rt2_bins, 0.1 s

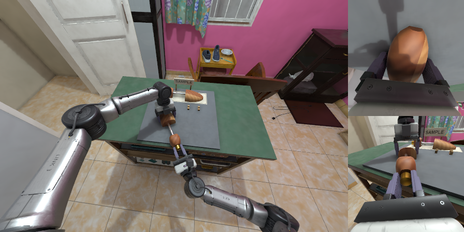R 418 9 34, 89 46 0, 46 -88 13, 25. L 603 98 31, -21 -11 -97, 46 -89 0, 83. Camera 231 9 597, 56 7 -83, 12 -99 0

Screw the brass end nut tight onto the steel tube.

0 128 128 128 168 149 130 255 128 128 128 128 128 128 138
